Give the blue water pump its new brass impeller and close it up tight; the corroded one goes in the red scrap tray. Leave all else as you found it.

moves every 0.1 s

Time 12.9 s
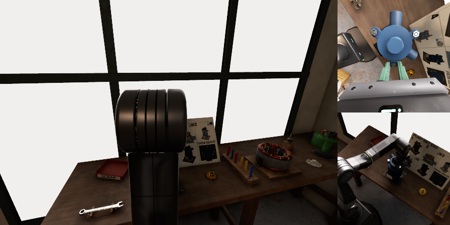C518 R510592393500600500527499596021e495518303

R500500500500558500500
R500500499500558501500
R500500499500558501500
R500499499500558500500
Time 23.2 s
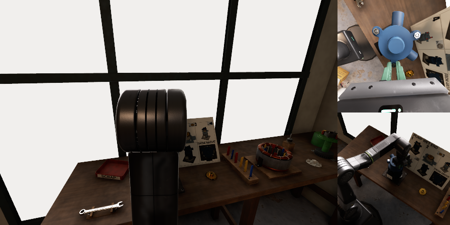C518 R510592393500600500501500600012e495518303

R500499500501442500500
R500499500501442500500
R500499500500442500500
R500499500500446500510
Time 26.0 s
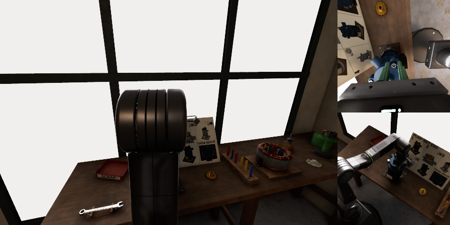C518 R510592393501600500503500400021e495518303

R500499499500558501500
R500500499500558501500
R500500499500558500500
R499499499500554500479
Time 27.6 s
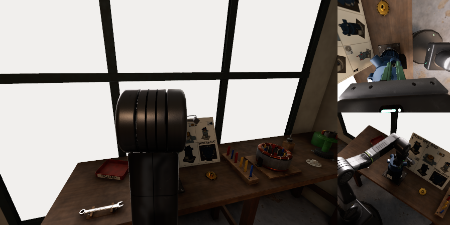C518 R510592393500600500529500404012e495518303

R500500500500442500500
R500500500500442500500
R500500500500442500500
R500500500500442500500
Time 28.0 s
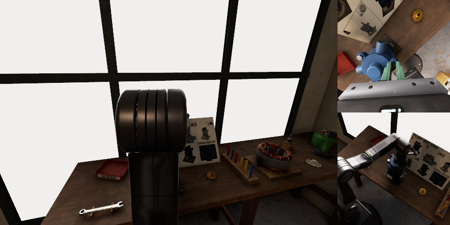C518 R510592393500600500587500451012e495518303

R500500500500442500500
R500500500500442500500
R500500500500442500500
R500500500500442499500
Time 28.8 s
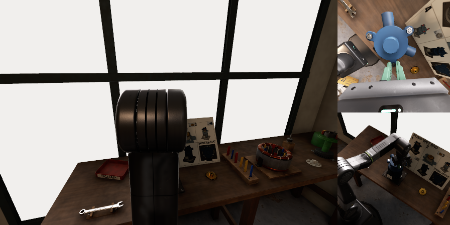C518 R510592393500600500523500597012e495518303

R500500500500442499500
R500500500501442499500
R500500500500442500500
R500500500500442500500
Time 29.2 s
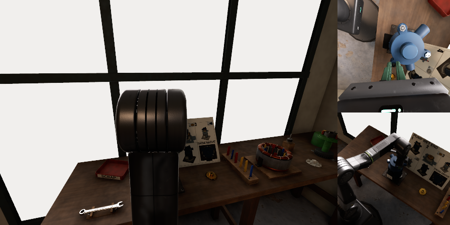C518 R510592393500600500449500586012e495518303

R500500500500446500510
R500500500500466500509
R500500500501488500500
R500500500501498500500
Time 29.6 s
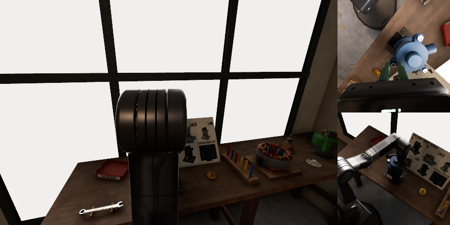C518 R510592393500600501413500549021e495518303

R500499499500504500500
R500499499500524500500
R500499499500546500500
R500500499500556500500
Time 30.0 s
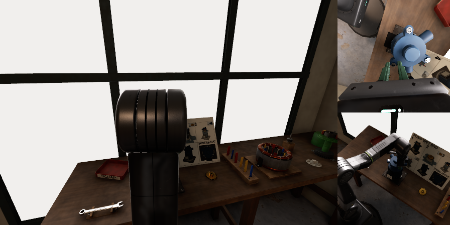C518 R510591393500600500444500583021e495518303

R500500499500558500500
R500500499500559500500
R499499499500558500500
R499499499500558500500
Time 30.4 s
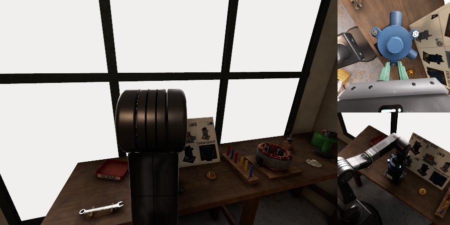C518 R510592393500600500527500596021e495518303

R500499500501558500500
R500500500501558500500
R500500499500558501500
R500500499500558501500
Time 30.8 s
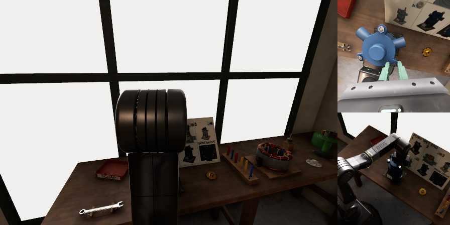C518 R510592393500600500591500541021e495518303

R500499499500558500500
R500499499500558500500
R500499500500559500500
R500500500500559500500
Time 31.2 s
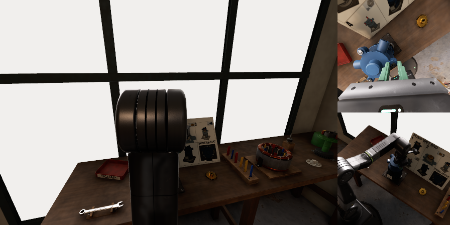C518 R510591393501600500590499456021e495518303

R500500499500558501500
R500500499501558501500
R500499499501558500500
R499499499500558500500
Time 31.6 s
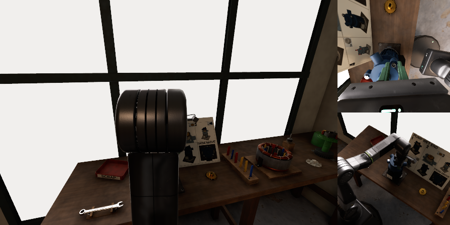C518 R510591393500600500524500403021e495518303

R500500499500558500500
R500500500500558500500
R500499500500558500500
R500499499501558500500
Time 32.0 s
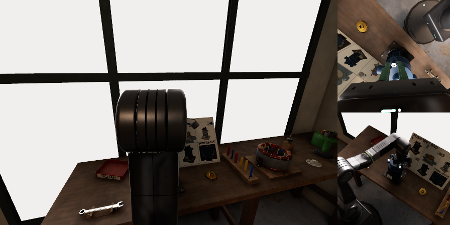C518 R510591393500600500441500419021e495518303

R500500499501554500479
R500500499500534500500
R500500500500512500500
R500499500500502500500
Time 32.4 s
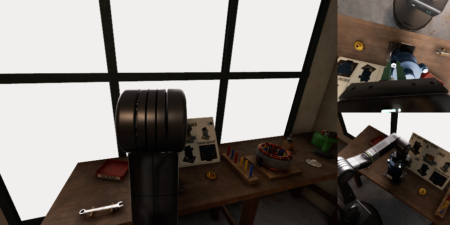C518 R510592393500600500414500449013e495518303

R500499499
hold
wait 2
R500499499500477500500
R500499499500453500500
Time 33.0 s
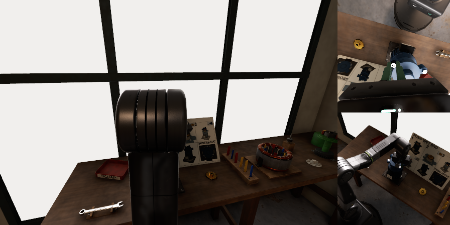C518 R510592393500600500421500438012e495518303

R500499499500445500500
R500499499500445500500
R500499499500444500500
R500499499500444500500
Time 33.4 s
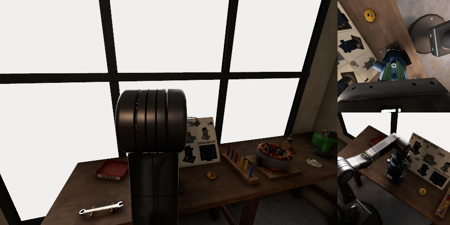C518 R510592393500600500493500400012e495518303

R500499500500444500500
R500499500500444500500
R500499500500444500500
R500499500500444499500
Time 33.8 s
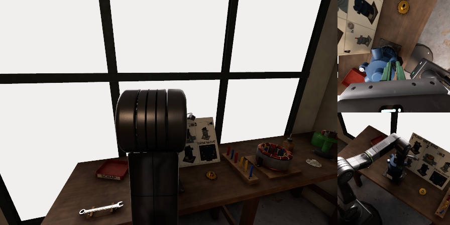C518 R510592393500600500569500428012e495518303

R500499500500444499500
R500499500500444500500
R500499500500444500500
R500499500500444500500
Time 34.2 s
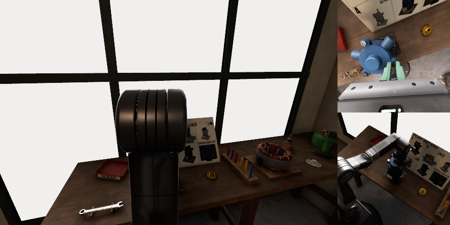C518 R510592393500600500600500493012e495518303

R500499500500444500500
R500499500500444500500
R500499500501444500500
R500499500501444500500
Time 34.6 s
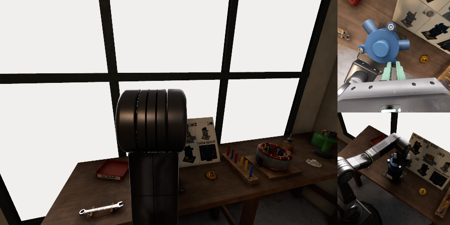C518 R510591393500600500564500577012e495518303

R500499500500445499500
R500499500500445499500
R500499500500444500500
R500499500500444500500
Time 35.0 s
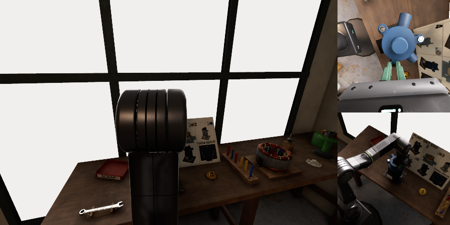C518 R510591393500600500486500599012e495518303

R500499500501444500500
R500499500501444500500
R500499499500444500500
R500499499500448500500
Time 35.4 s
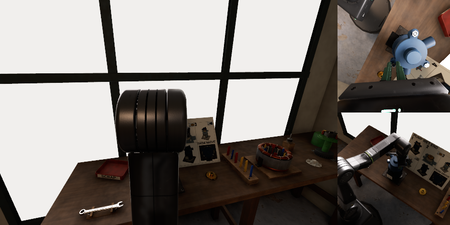C518 R510591393500600500417500556012e495518303

R500499499500467500500
hold
hold
hold
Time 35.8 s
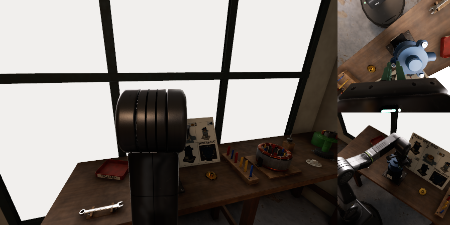C518 R510591393500600500404500530012e495518303

R499492499500501500500
R498484499500504500500
R493473496500513500500
R486468493500524500500
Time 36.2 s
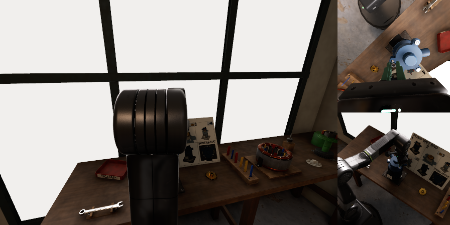C518 R508583392500600500410500543012e494517301

R470474486500534500500
R456487480500542500500
R452499477500545500500
R455508478500546501500
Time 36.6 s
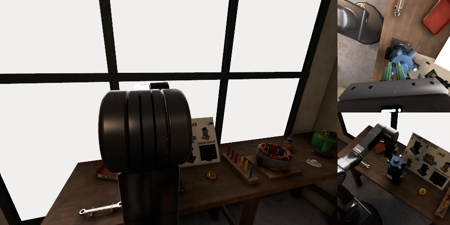C518 R490579384501600501451500587012e493516293

R459516481500547501500
R462522483500547501500
R467528485500547501500
R472531487500547501500
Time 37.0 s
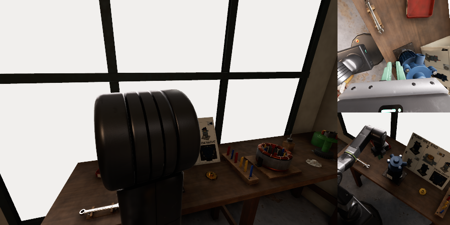C518 R475589377501600501520499598012e494516288

R476535489500547501500
R479539490500547501500
R483541492500547501500
R486543493500546500500
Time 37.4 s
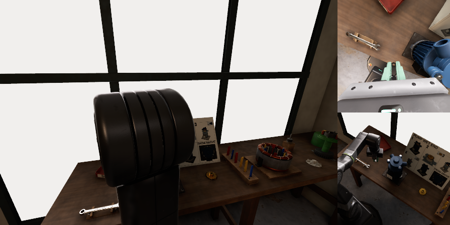C518 R466606374500600500578500562012e492516290

R488546495500546500500
R491549496501547501500
R494553497501546501500
R495554497500543501500
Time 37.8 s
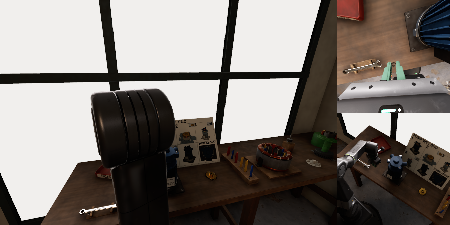C518 R462628372500600500600500499012e487517298

R497548498500535500500
R499538499501525500500
R500526499501514501500
R501516499500506501500
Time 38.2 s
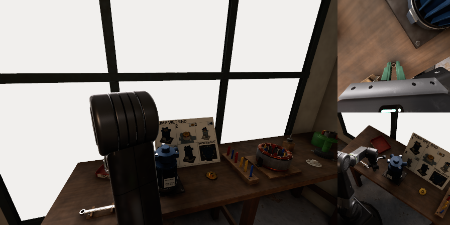C518 R462643371500600500594500467012e481519308

R501507500
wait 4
R500500500
hold
hold
R500500500500500500514
hold
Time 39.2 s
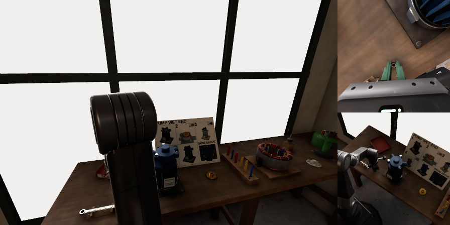C518 R462645372500600500594500466012e480520309

hold
hold
hold
hold
R501487500500502500500
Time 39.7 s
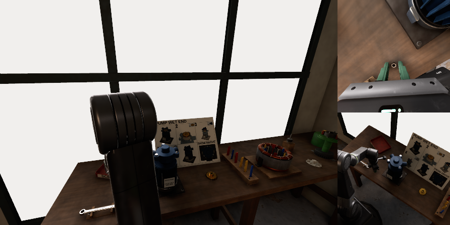C518 R462645372500600500594500466026e480520309

R501473500500505500500
R501458500501511500500
R502448502500518500500
R504442504500523500500
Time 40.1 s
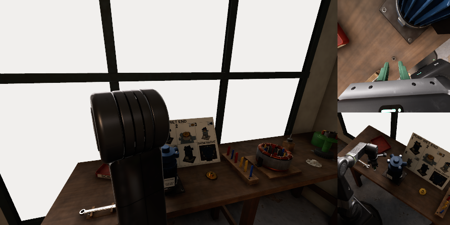C518 R462628372500600501587500452026e486517299

R506441507500527500500
R509441511500529500500
R513442515499531500500
R517445520499532500500
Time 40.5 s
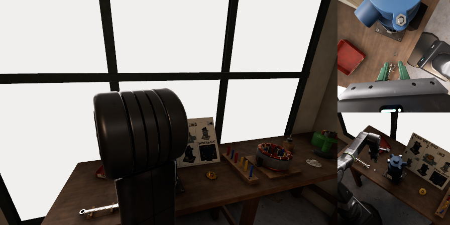C518 R466603377500600501560501420026e491516292

R521450526500532500500
R526457532500532500500
R530465538500532500500
R534476543500530499500
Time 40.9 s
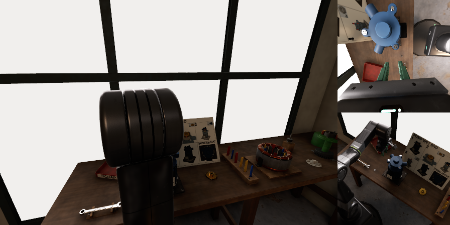C518 R476583390500600501516501401026e490517298

R537487546500528499500
R536500544500525500500
R532511538500521500500
R520519524500515500500
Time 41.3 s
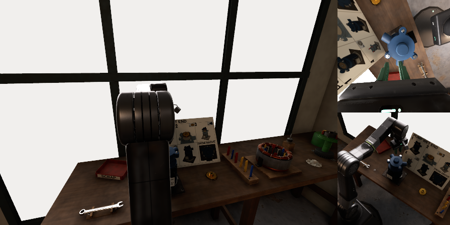C518 R490581406500600500482500402026e490521315

R509521511501509500500
R502513502
R501504500501501499500
hold
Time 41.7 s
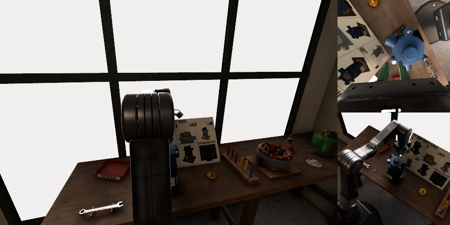C518 R494588411500600500470500405026e490522319

hold
R500504498
R500509498
R500511498
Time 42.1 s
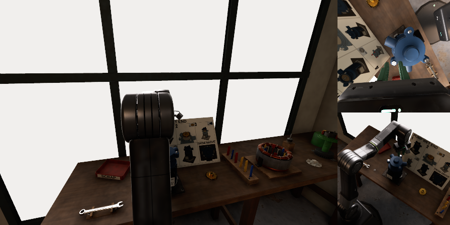C518 R494589411500600500470501405026e490522319

R500509498
R500505499
hold
hold
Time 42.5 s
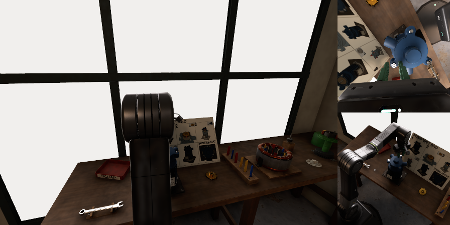C518 R494593411500600500470501404026e490522319

R500499499500499500474
hold
hold
hold
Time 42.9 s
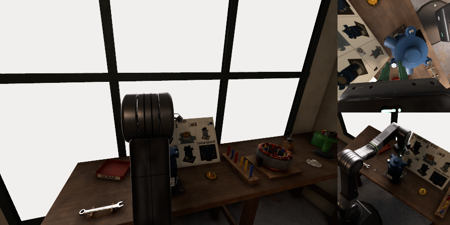C518 R494593411500600500471501404022e490522319

hold
hold
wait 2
R500499499500477500500
R500499499500454500500
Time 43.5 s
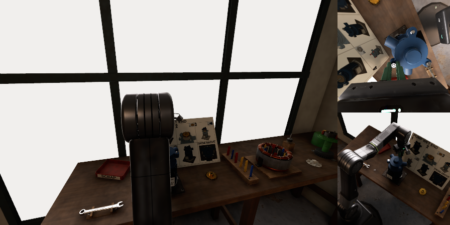C518 R494593411500600500484500401012e490522319

R500499499500445500500
R500499499500444500500
R500499499500444500500
R500499499500444500500
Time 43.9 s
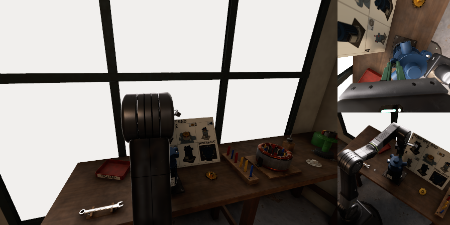C518 R494593411500600500562500422012e490522319

R500499500500444500500
R500499500500444499500
R500499500500444499500
R500499500500444500500
